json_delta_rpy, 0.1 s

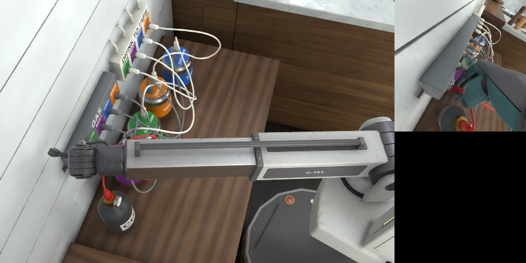R 744 387 1070, 19 21 -96, 22 -96 -17, 10, tips 13 35 121, 24 60 122, 6 61 123, -8 29 64, -17 31 56. Base. Camera 221 660 2155, 26 -42 -87, -85 -52 0

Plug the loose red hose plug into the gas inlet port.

{"arm": {"position": {"x": -1.0, "y": -0.2, "z": -1.0}, "grip": 0.00, "thumb": {"thumb_x": -2.0, "thumb_y": -8.0, "thumb_z": 4.2}, "index": {"index_x": 0.9, "index_y": 4.1, "index_z": 1.3}, "middle": {"middle_x": 0.2, "middle_y": 4.8, "middle_z": 2.4}}}
